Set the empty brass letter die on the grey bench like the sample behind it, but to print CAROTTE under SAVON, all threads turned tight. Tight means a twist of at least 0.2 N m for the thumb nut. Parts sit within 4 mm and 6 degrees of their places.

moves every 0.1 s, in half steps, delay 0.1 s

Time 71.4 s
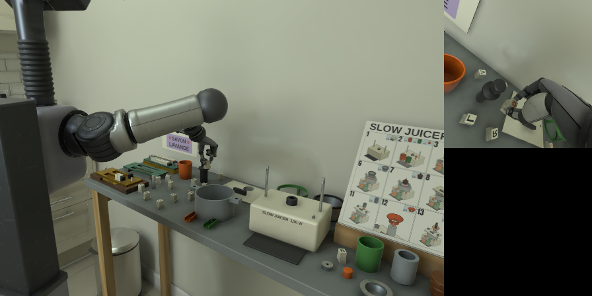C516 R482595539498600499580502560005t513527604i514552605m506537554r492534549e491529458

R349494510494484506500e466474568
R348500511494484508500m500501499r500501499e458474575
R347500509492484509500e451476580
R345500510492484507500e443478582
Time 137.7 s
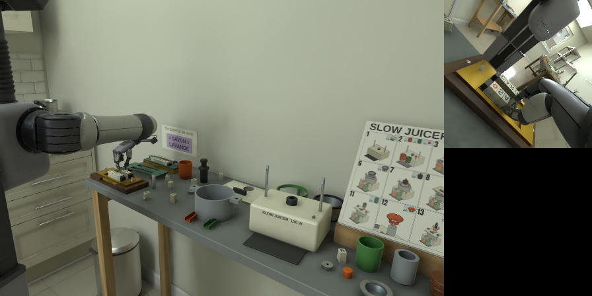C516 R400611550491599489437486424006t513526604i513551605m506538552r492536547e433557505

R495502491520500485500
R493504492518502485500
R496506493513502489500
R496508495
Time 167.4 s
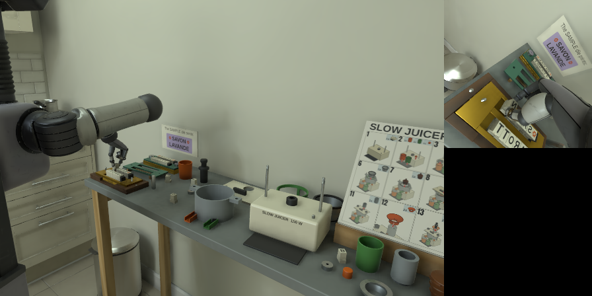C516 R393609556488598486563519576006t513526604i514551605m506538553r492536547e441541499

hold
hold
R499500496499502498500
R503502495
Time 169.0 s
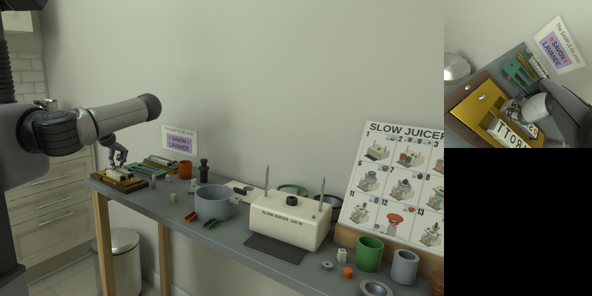C516 R394611554497600493566507575006t513525604i513551605m506538553r492536547e440540500

R494508496
R497508497
hold
hold
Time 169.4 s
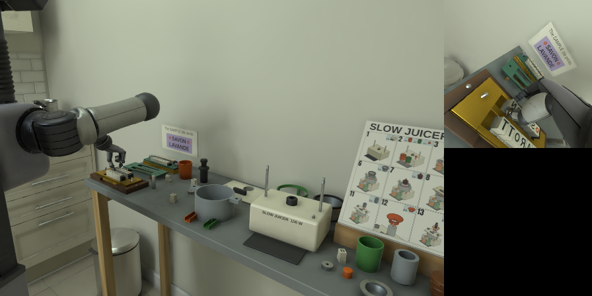C516 R394612554501600499566500575006t513525604i513551605m506538553r492536547e439540501

hold
Rt500509498i501492498
Rt500502500i500498500
Rt500499500i500501500
Rt500498500i500502500
Rt500497500i500503500
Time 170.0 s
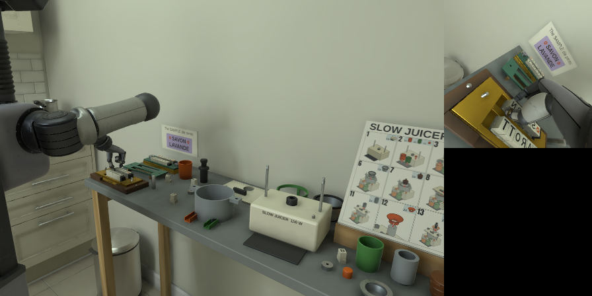C516 R394612554501600499566500575009t513523605i513553605m506538553r492536547e439540501

hold
Ri500502500
Ri500502500m500499504r500499504
Rm500500505r500498505
Rm500500506r500498506
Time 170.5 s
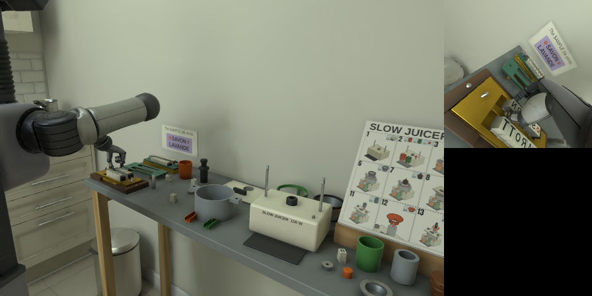C516 R394612554501600499566500575012t513521605i513556605m506537555r492535549e439540501

R497492499t500496500i500505500r500499504
R499474498t500494500i500507500m499501503r500500503
R512456492m499500502e516482484
R545448478499498498500e545476458
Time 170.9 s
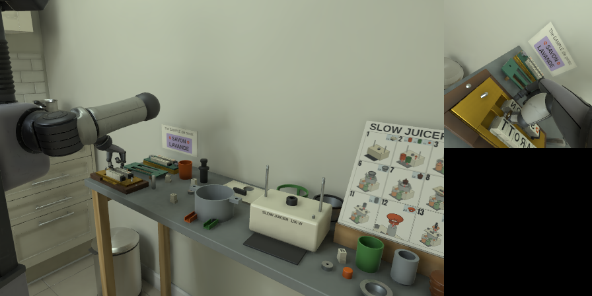C516 R394610554501600499566500575019t513517605i513562606m505538560r492534555e440539500

R582452462499496496500m500500501e571478430
R612458450499494496500m500500501
R626468443497494497500
R632480441496494495500
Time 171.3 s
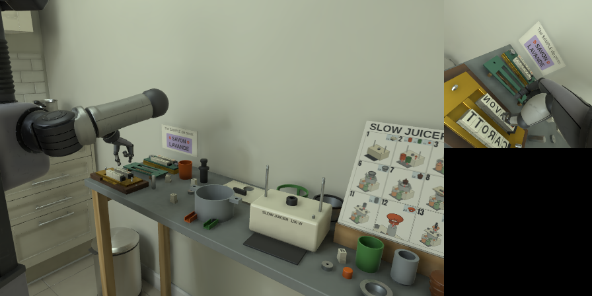C516 R409602547503600498564499577022t513516605i513564606m505537561r492534555e453535485

R631490439496494495500m500499501e570512369
R632496441496494495500e561524361
R634498440496494495500e549536357
R634498440496494495500
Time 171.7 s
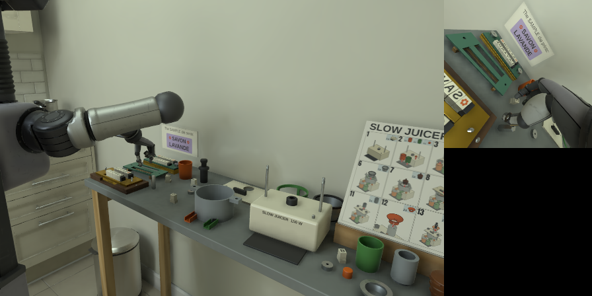C516 R433600537505600496561500579022t513516605i513564606m505536562r492534555e465538460

R633498438496494495500
R631500439496494495500
R632500441496494495500
R635500442496494495500
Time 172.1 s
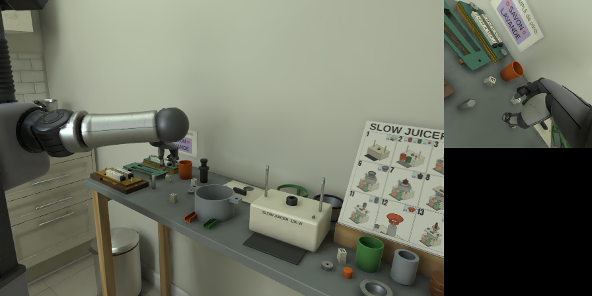C516 R457600526508600495558500582022t513516605i513564606m505536562r492534555e467546437

R634500440496494495500
R634498440496494493500
R634498440496494493500
R634498440497494492500
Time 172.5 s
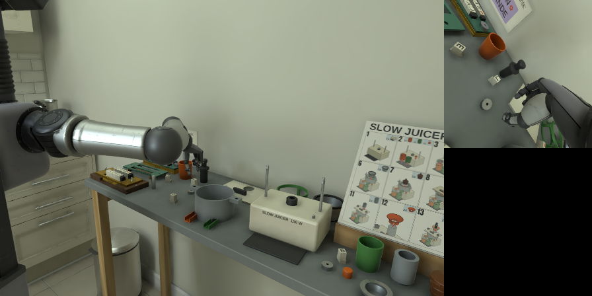C516 R481600516511599493555500584022t513516605i513564606m505536562r492534555e464553423

R634498440498492494500
R632498441498492494500
R633500443496492495500
R633508443496494495500
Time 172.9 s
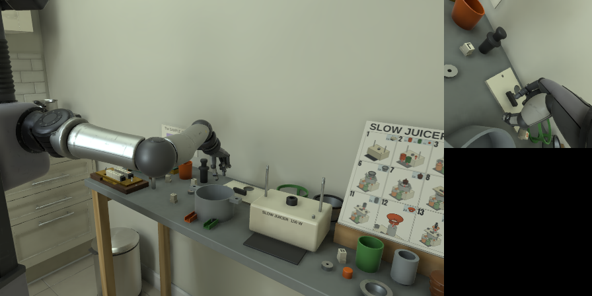C516 R506600505514599492551500586022t513516605i513564606m505536562r492534555e462556418

R631514443497494492500
R619520447497494492500
R601526455
R568530471
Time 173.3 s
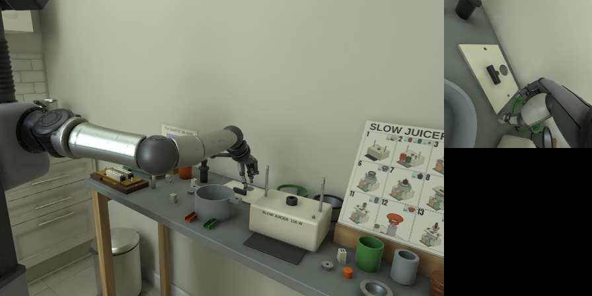C516 R529603496517598491547500588022t513516605i513564606m505536562r492534555e464554422

R539530483499498496500
R515520493
hold
hold
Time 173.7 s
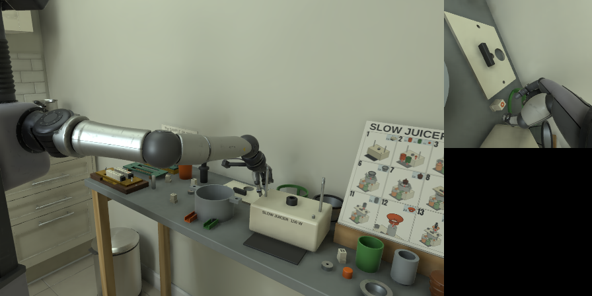C516 R536608492519598491546500589022t513516605i513564606m505536562r492534555e465552425

hold
hold
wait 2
R497510503500508500500t500502500i500498500
R498524507500512500500t500506499i500494499m500500499
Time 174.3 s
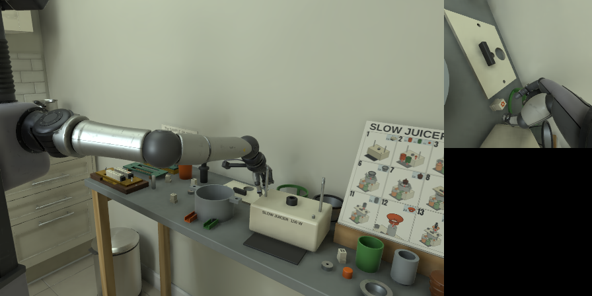C516 R536609493519598490547500588021t513516605i513563606m505536562r492534555e465552425

R498532507500514500500t500503500i500496500m500501500
R499532504500510500500t500504499i500496499
R499528503t500502500i500498500m500500501
R498526501t500504500i500496500
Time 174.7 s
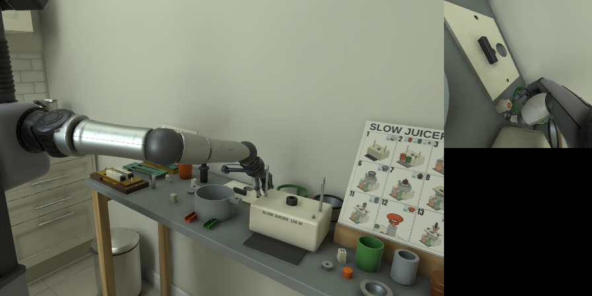C516 R536614494518598489553500585014t513521604i513558605m505537562r492534555e466551428

hold
Rt499503500i499496500
Rt500503500i500496500
Rt500503500i500496500
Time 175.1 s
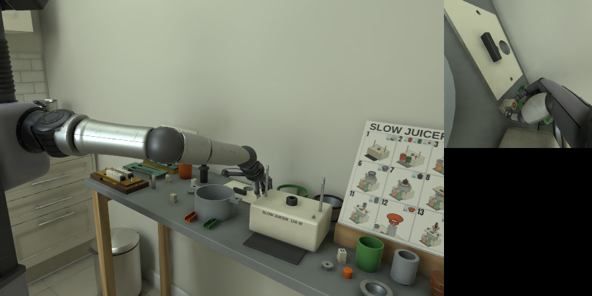C516 R536617493518598489553500585009t513524604i513554605m505536563r492534555e466551429

Rt500504500i501495500
Rt500501499i500498499
Rt500507498i501493498m500500498r500500499
Rt501512496i502488496m500500497r500500497
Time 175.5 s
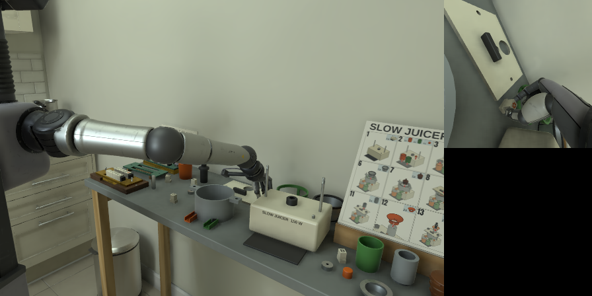C516 R536617494518598489553500585007t513525604i513552605m505536562r492534555e466551429

Rt501514496i502487496
R496496501m500500497
R496478501r500500498
R491456503500496500500m500500497r500500498
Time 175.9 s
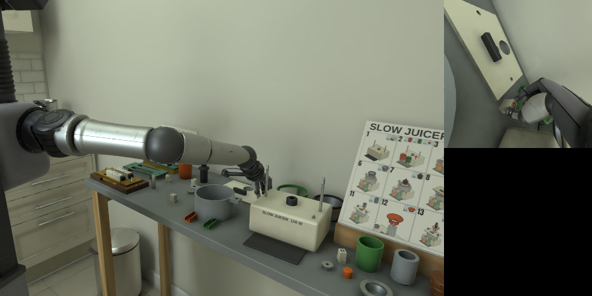C516 R536616494518598489553500585005t513526604i513552605m505537559r492534552e466551428

R459444516502478499500i502487495r500500498
R424444530502458499500
R391450545504440499500t502513496m500500497r500500498
R374456553504430499500
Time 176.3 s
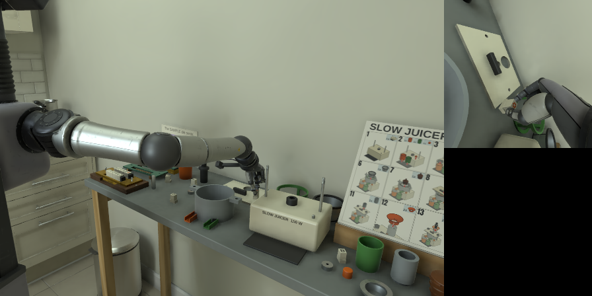C516 R526607498520598494535498594005t513526604i513551605m505537556r492534550e464554421

R367460555504424499500
R365462556504422501500m500501498r500501499
R364464559504422501500
R364468559505422503500
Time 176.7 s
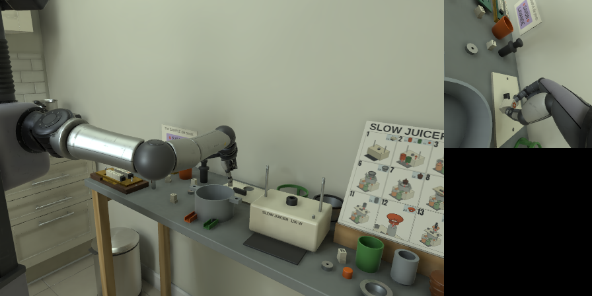C516 R502600508521598506489496599006t513526604i513551605m505537553r492535548e462557418

R362476559505422503500
R362486559505420503500r500501499
R360494560503420503500
R362496561504420505500
